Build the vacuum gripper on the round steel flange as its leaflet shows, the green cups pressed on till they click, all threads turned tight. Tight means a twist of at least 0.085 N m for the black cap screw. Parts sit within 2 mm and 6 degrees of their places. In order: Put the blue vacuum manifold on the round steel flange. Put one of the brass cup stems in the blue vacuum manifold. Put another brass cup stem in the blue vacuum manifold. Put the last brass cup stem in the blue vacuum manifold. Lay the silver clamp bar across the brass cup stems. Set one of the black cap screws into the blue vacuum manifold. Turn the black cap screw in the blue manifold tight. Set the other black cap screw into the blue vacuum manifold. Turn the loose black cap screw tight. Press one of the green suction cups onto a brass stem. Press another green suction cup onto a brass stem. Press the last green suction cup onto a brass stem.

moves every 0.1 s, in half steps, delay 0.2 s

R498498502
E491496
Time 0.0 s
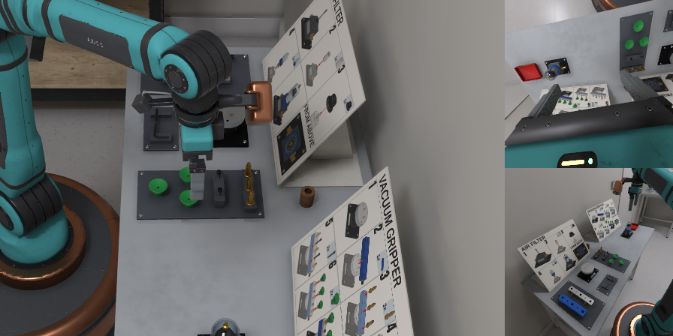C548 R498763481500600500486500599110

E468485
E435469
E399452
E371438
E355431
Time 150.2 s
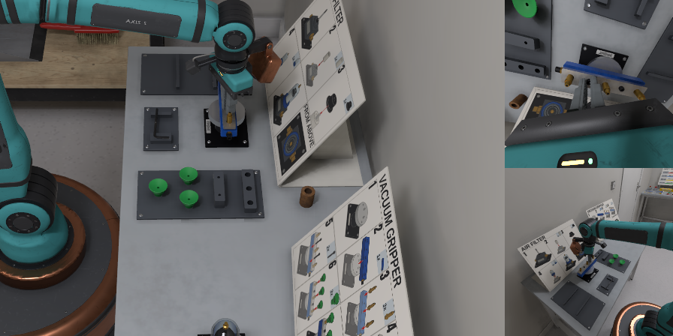C548 R511822580501600500456500590008

hold
hold
hold
R498498499500500500500
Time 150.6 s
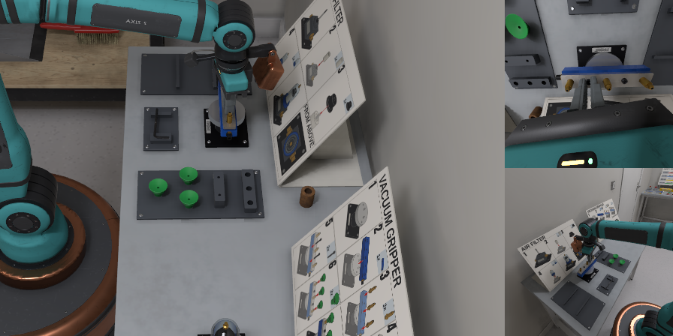C548 R511822580500600500472500596008

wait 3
R498498499500500500510
hold
R496496499500502500500
R496496499
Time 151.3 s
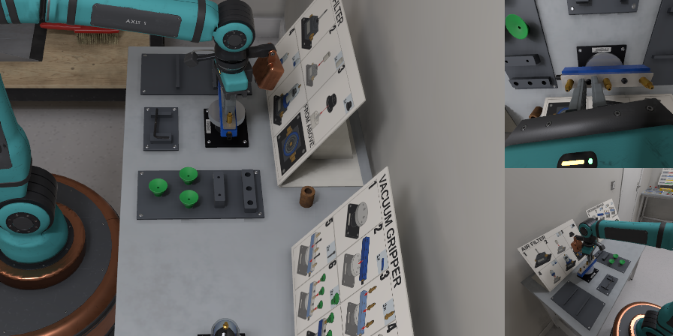C548 R511822580500600500472500596018

hold
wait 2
R498490499
R498478499
R495462495501500498500
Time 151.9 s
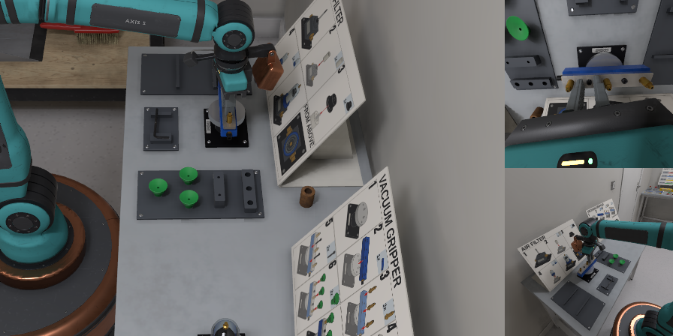C548 R511821580500600500473500596018

R493452490502502494508
R482456474504504485500
R474466460507508473513
R464480443508510463500
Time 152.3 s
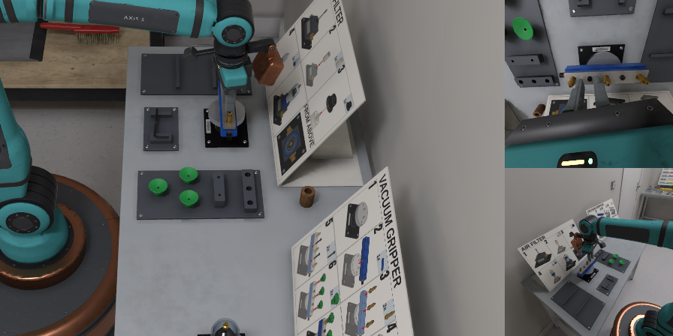C548 R511816579502600501474500596026

R458490431509512457508
R456496426509512453500
R455498424509514451508
R455498423508514451500
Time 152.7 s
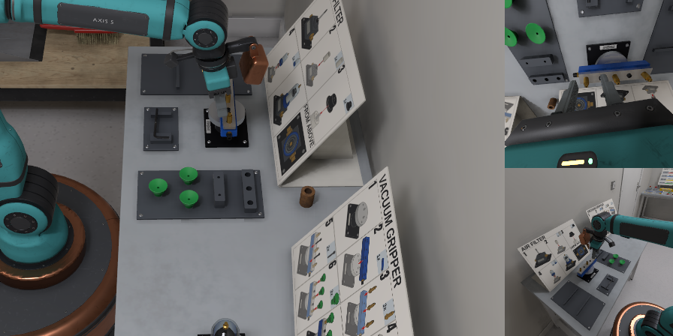C548 R506813571519598504478500598042

R455500424505514450505
R457510428503512456500
R461524436502510462500
R467546447502508472500
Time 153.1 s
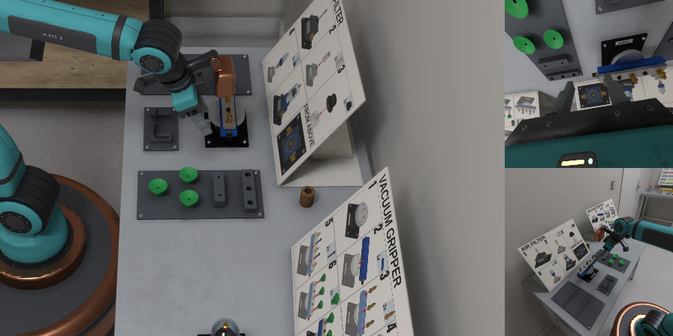C548 R499813559545589507485499599055

R471564456500506480500
R476576463502504486500
R479576468501502490500
R482562474501502494500
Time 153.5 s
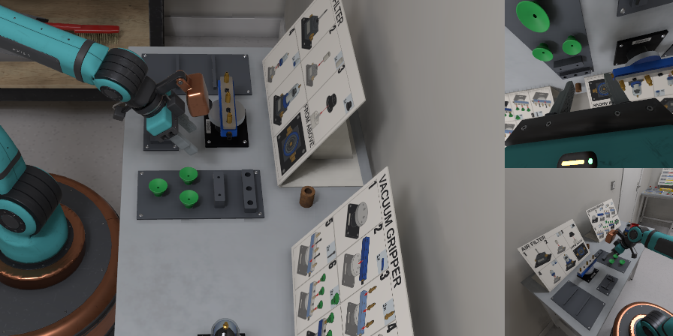C548 R493820549562578506490500600055

R488544481498502496500
R491524489
hold
R498502498
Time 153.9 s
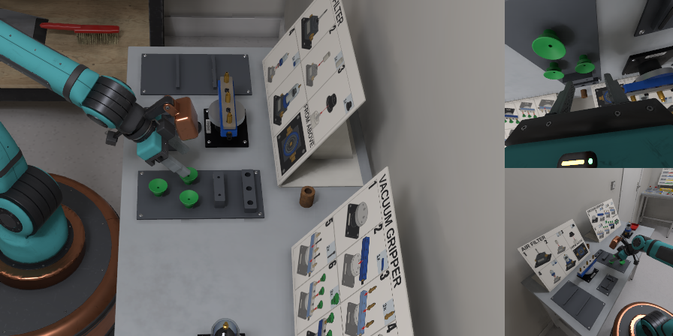C548 R490830545565576506491500600055

hold
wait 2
R500502500
R504508500
R508516501
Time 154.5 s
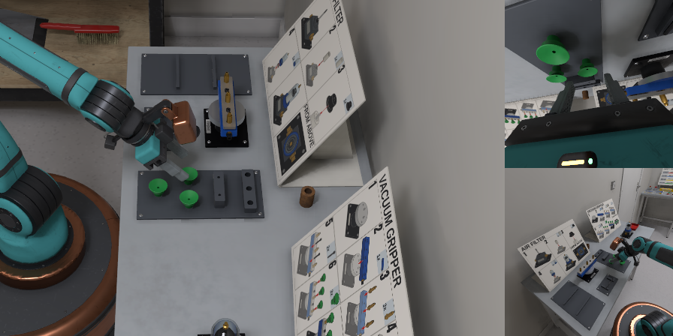C548 R490831544565576505491500600055

R512524501502500500500
R514530501
R514530499
R512526499
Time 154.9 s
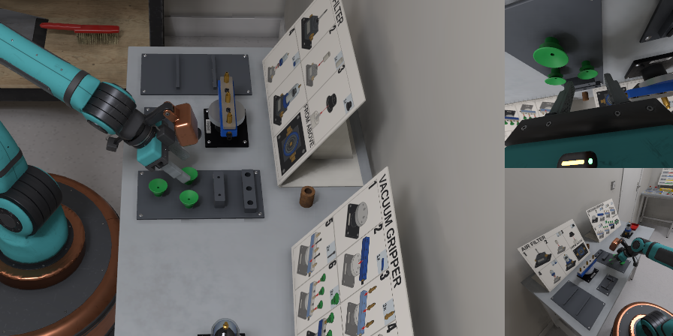C548 R491834545565576506491500600055

R508518499500500498500
hold
hold
R500500500
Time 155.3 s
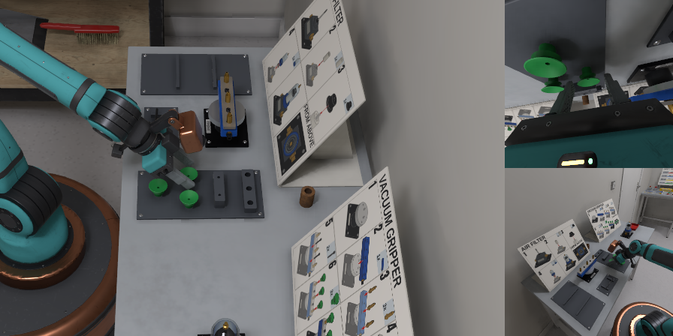C548 R493838545565576506491500600055

R500498500500500500460
R500498500500500500460
R500498500500500500460
R498498500500500500490
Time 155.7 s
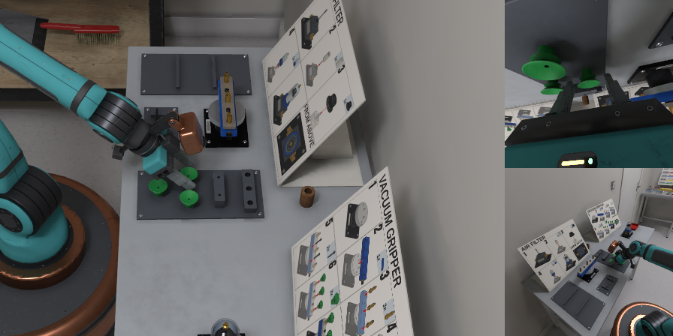C548 R494839545565575506491500600054

R498498500500500500490
R498498500500500500490
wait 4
R500490500
R500478502
R501452506
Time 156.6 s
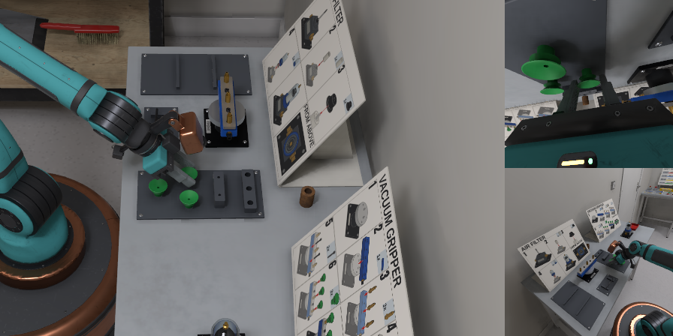C548 R494839545565575506491500600038

R503426512
R504398520
R508380529
R511380539
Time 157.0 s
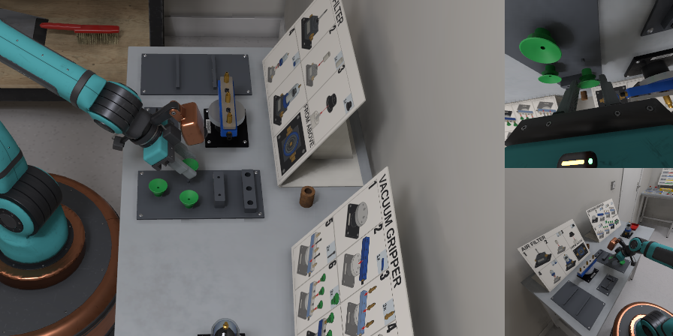C548 R494831546565575506492500600038

R516392551
R522420574
R528446595
R533472611
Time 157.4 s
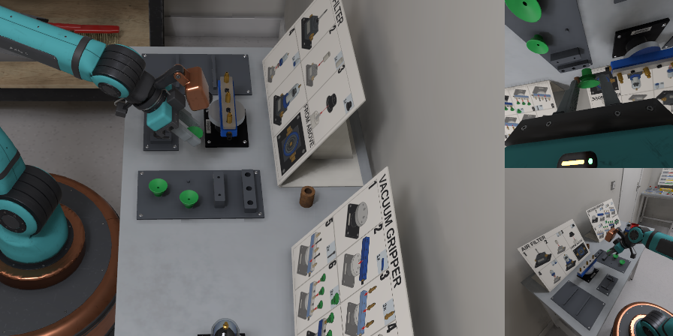C548 R496812553565576505492500600038

R535486619
R536494623
R538494629
R538496631
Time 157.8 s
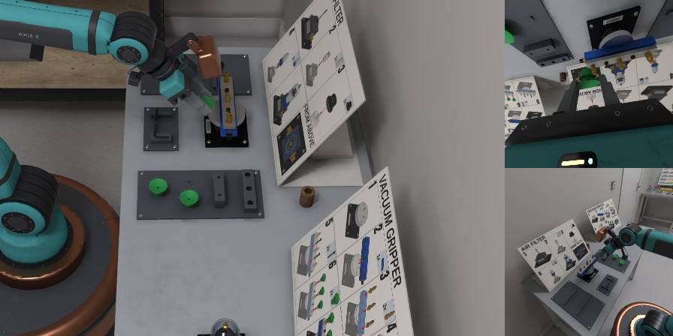C548 R502807573565576505492501600038

R538498631
R535502621
R528508603
R520512576
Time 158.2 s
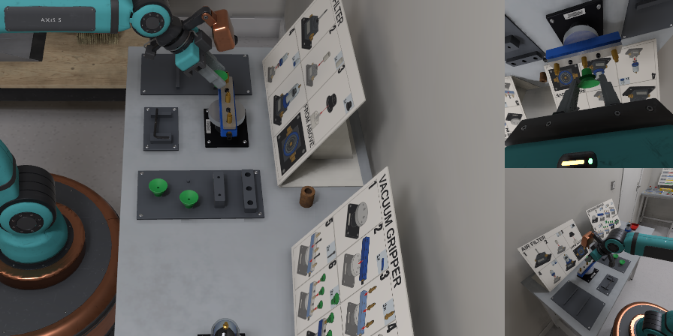C548 R509806594565575505492501600038

R512512549
R504508526
hold
hold
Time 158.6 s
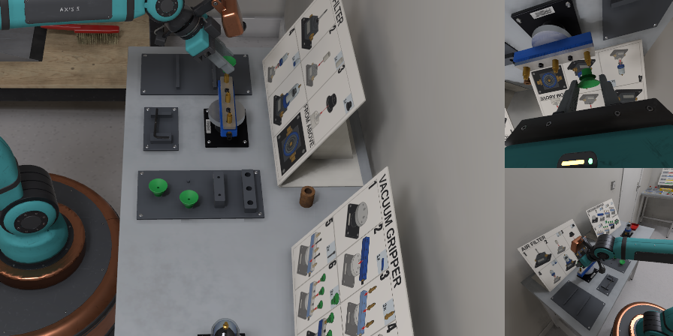C548 R511808604565575505492500600038

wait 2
R500500500
R498502498
R498506498
R498510498
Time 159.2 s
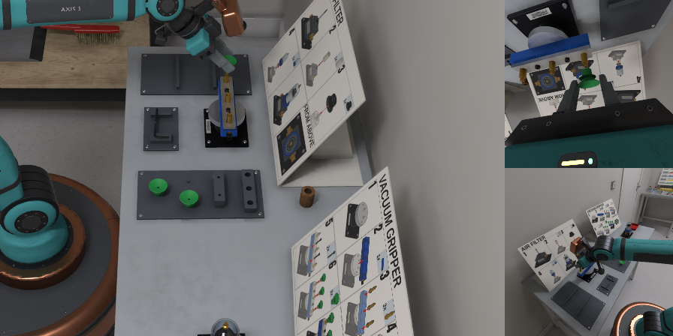C548 R511809605565575506491500600038

R498512500
R498512500
R498512500
R498512500
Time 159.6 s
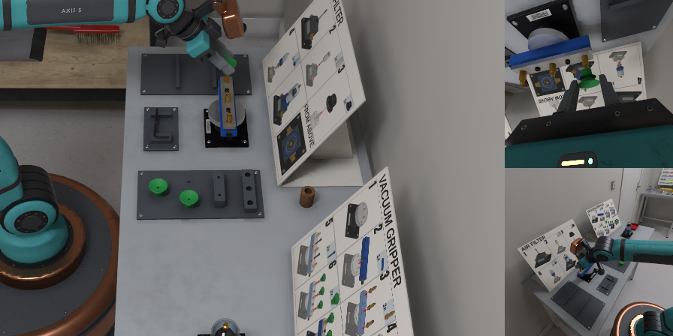C548 R512811604565575506491500600038

R498512500
R498512500
R498514500
R498518500
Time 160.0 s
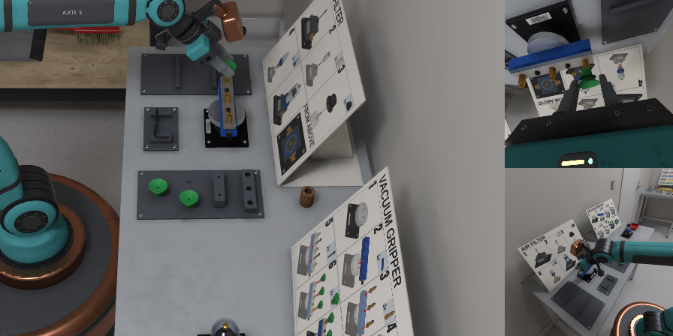C548 R512812604566575506491500600038

hold
hold
hold
R500512500
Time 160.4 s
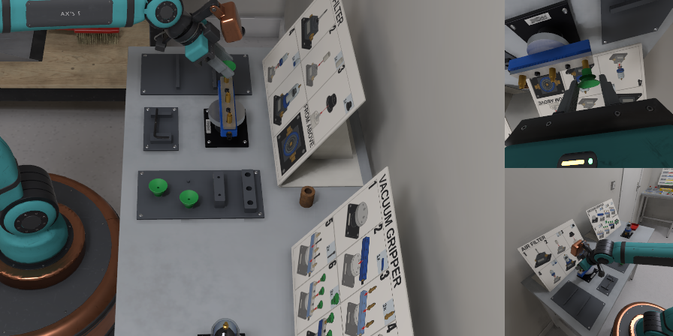C548 R511812604567574506491500600038

R500506500
R500500500
R500494498
hold
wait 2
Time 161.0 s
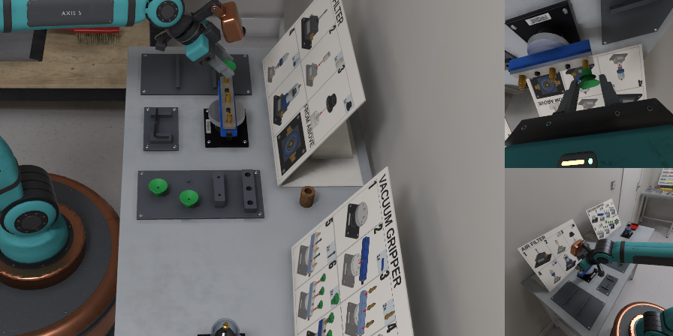C548 R511812605566575506491500600038

R498496500500500500516
R498498500
hold
R498500500
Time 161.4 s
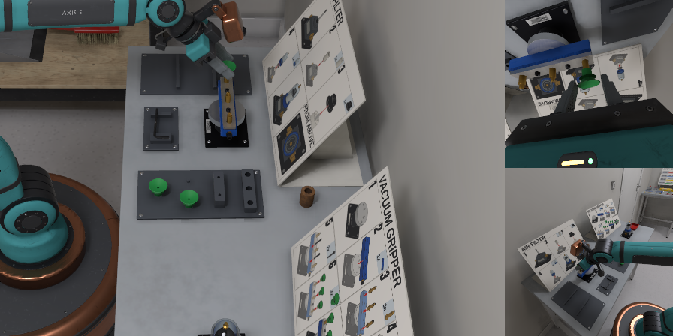C548 R511812604565576506491500600053

hold
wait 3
R496490500
R492482497
R485470485
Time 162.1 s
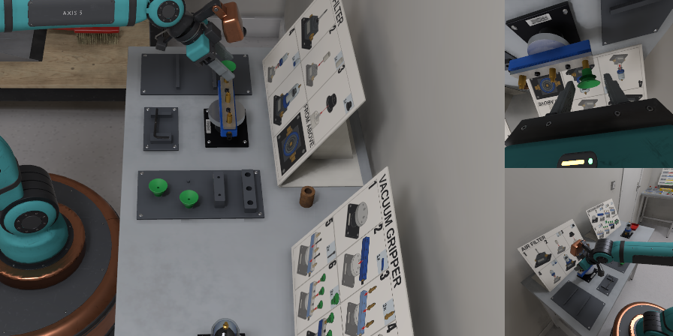C548 R512813604565576506491500600054

R479464468
R471468437
R469478411
R468488387
